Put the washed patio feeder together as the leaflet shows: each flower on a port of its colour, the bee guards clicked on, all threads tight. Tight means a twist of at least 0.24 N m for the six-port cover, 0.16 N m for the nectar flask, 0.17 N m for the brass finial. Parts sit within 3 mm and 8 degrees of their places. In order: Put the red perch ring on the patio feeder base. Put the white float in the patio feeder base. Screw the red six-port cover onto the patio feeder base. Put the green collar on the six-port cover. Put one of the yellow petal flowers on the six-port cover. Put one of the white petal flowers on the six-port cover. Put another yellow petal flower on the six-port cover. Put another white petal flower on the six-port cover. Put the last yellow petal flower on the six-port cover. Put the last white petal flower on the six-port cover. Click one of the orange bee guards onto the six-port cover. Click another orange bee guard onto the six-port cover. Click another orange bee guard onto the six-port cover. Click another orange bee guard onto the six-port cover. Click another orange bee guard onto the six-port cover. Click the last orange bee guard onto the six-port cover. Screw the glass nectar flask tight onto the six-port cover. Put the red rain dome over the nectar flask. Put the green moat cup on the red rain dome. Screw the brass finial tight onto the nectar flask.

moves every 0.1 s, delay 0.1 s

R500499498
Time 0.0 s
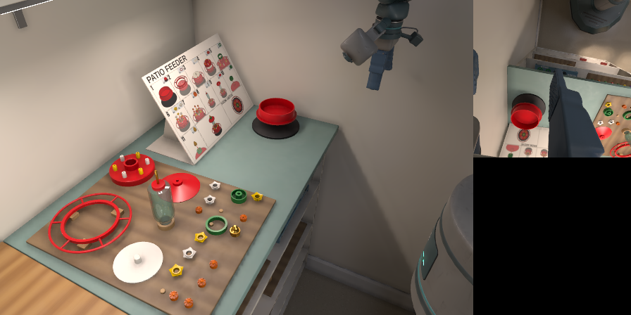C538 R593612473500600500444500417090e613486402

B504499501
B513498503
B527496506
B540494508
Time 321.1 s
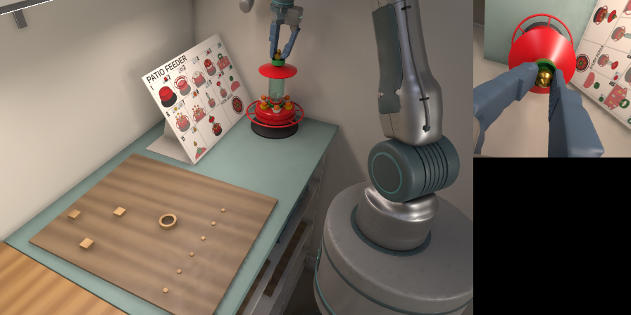C538 R530609523491600504413490548022e568524433

R500498500501503500500
hold
hold
R499498500500500500512
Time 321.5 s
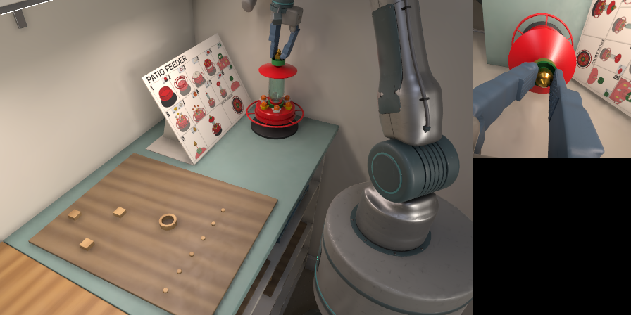C538 R530609523492600505416490554022e568524433

R498498500500498500500
R496498499500486501500
R497499496500472501500
R500498494500465500500
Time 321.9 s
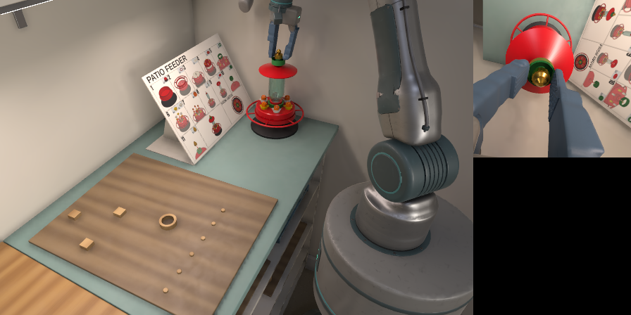C538 R528609524490599503410490542034e567524434

R502498494500467500500
R502498496500479501500
R501499497500492501500
hold
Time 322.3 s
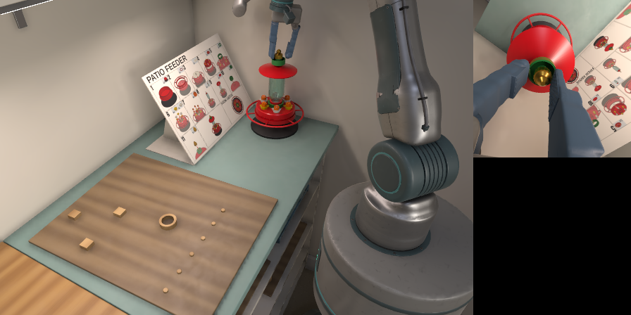C538 R529609522490599500401490505034e568524435

hold
R501498499500500500482
hold
hold
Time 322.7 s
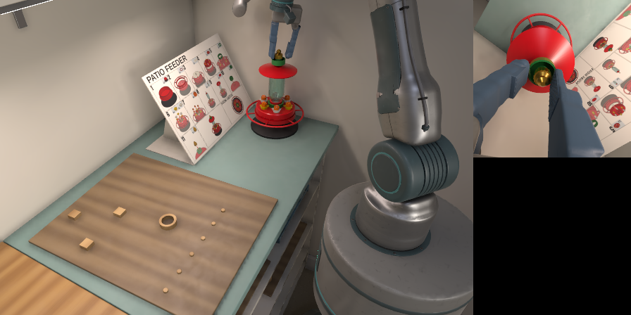C538 R529609522489599500401489505030e568524434

hold
R499499498500502500500
R500499499500508499500
R500498499500514499490
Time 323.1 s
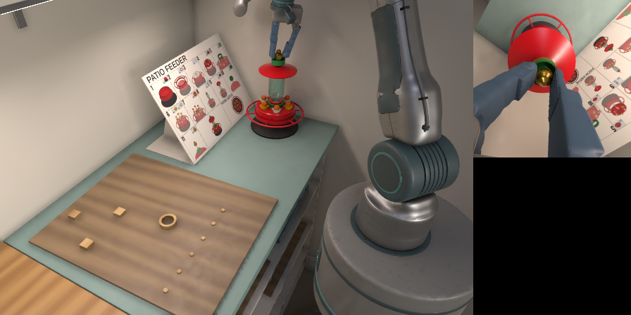C538 R529609522489599500401489507024e568524435

R500498499501513500500
R500498498501508500500
hold
hold
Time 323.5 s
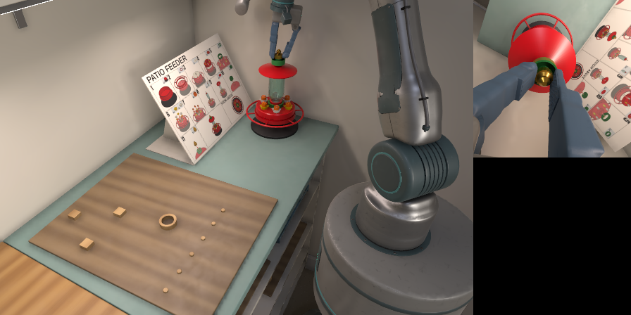C538 R529609523490599502403490522023e568524434

R500499499500508500500
R500499499500515500500
R500499499500514500500
R499499499500508500500
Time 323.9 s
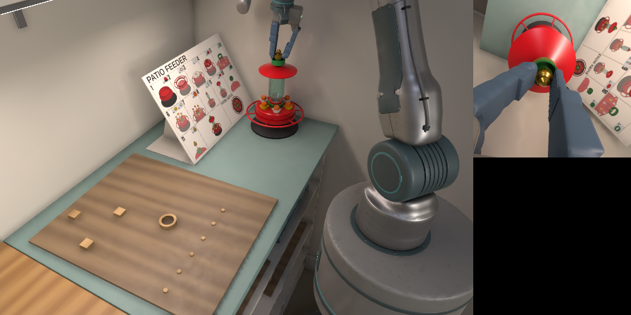C538 R529609523490599503407490534023e568524433

R499499498500504500500
hold
hold
R500499499500508500500
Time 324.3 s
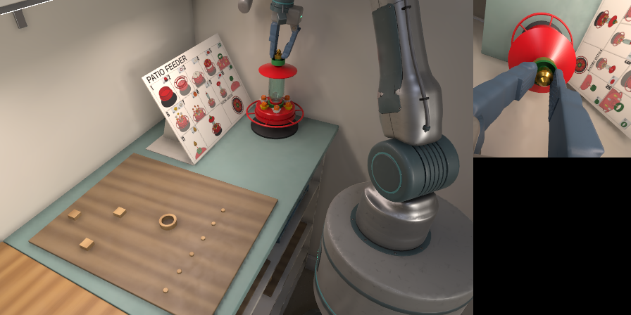C538 R529609523491599504408490539023e568524433

R500499500500514500500
R500499499500513500500
R500499499500508500500
R500499499500504500500
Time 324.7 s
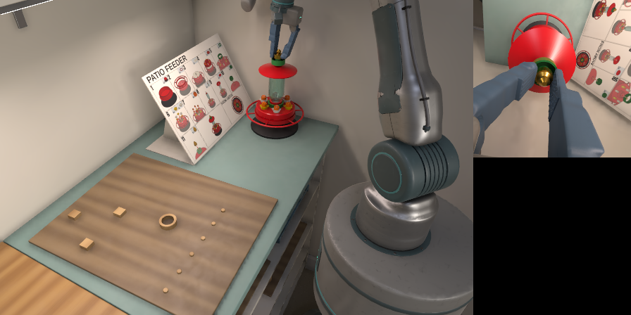C538 R530609524491599505415490552023e568524433

hold
hold
R498499499500500500511
R497499499500498500500
R496498498500486500500
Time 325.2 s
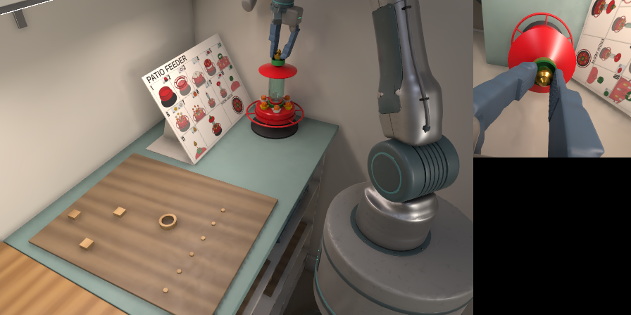C538 R530609524491599505416490554023e568524433

R497498496500472500500
R499498494500465500500
R502499493500467500500
R502499495500479501500
